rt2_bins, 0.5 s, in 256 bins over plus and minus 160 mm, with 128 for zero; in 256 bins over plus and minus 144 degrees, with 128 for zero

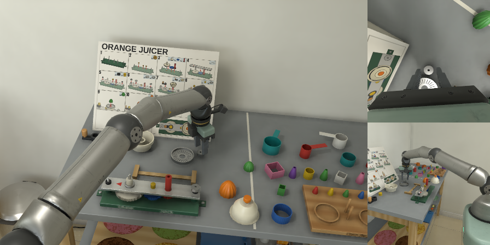R 691 -364 38, 6 -9 -99, -82 -57 0, 40. Base. Camera -473 -351 990, 81 4 -59, 9 -99 5

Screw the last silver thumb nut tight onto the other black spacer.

0 129 127 110 128 128 128 162 128 128 128
